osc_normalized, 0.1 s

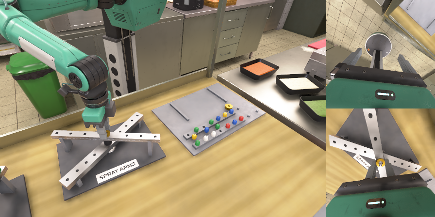R 445 -655 101, 0 0 -100, -52 85 0, 26. L 370 26 353, 1 0 -100, 0 -100 0, 110. Base. Camera 823 -899 549, -42 64 -65, 83 56 1

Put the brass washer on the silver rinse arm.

[0.001, 0.002, -0.004, 0.000, 0.000, 0.000, 1.00, 0.000, 0.000, 0.000, 0.000, 0.000, 0.000, -1.00, 0.000, 0.000, 0.000]
